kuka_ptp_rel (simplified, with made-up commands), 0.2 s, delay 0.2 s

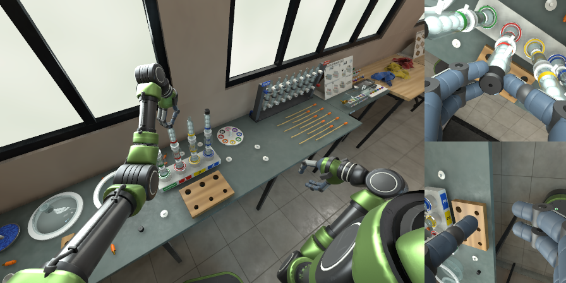R joints 59 4 134 67 -105 137, 388 -432 1108, 36 17 -92, -84 -37 -40, 34, tips 0 -26 145, 12 25 147, -12 25 146. L joints -12 54 72 16 -99 154, 716 62 1176, -12 12 -99, 70 -69 -17, 14, tips 0 15 143, 12 -15 146, -12 -18 146. Torso joints 687. Base. Camera 112 -16 1691, 66 -12 -74, -18 -98 0

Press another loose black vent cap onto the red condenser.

R: PTP_REL {A1 0.09, A2 -0.02, A3 0.02, A4 0.08, A5 -0.04, A6 -0.02}
L: PTP_REL {A1 0.08, A2 0.93, A3 2.07, A4 0.30, A5 -1.95, A6 0.61}
L: GRIP(24.2)
L: SET_thumb({thumb_x 0.0, thumb_y 4.3, thumb_z 0.3})
L: SET_index({index_x 0.0, index_y -5.3, index_z 0.0})
L: SET_middle({middle_x 0.0, middle_y -3.9, middle_z -0.1})
